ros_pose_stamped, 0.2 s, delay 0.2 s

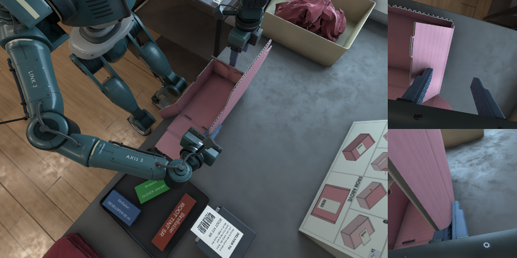R 572 -97 69, -4 92 -39, 100 2 -6, 3. L 493 135 126, 1 0 -100, -3 100 0, 64. Base. Camera 665 -313 652, -24 27 -93, 80 60 -3
right_pose: {position: {x: 0.5717, y: -0.0973, z: 0.0693}, orientation: {x: -0.596, y: -0.583, z: -0.369, w: 0.409}}
right_gripper: {position: 0.0026}
left_pose: {position: {x: 0.4935, y: 0.1345, z: 0.1263}, orientation: {x: -0.014, y: 1.000, z: 0.002, w: 0.003}}
left_gripper: {position: 0.0637}
base: {forward: 0.0000, left: 0.0000, turn_left: 0.000}

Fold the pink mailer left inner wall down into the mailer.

right_pose: {position: {x: 0.5706, y: -0.0972, z: 0.0655}, orientation: {x: -0.597, y: -0.590, z: -0.369, w: 0.399}}
right_gripper: {position: 0.0003}
left_pose: {position: {x: 0.4944, y: 0.1107, z: 0.0913}, orientation: {x: -0.013, y: 1.000, z: 0.002, w: 0.004}}
left_gripper: {position: 0.0639}
base: {forward: 0.0001, left: 0.0000, turn_left: 0.000}
